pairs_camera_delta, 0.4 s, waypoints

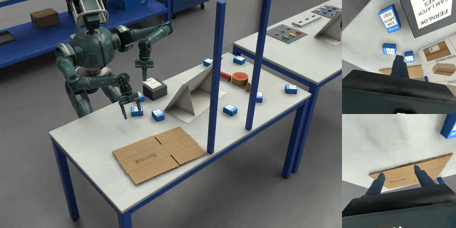R -215 4 2233, 24 95 20, 87 -30 38, 80. L -162 -213 2430, -1 98 21, 100 2 -4, 0. Base. Camera 1468, -1 -80 -60

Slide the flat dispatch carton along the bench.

R: position x=+0 y=+0 z=+0 rotation rx=-0.1 ry=+0.0 rz=+0.0 | L: position x=+0 y=+0 z=+0 grip=+1 | base forward=+53 left=-56 turn_left=+0.8
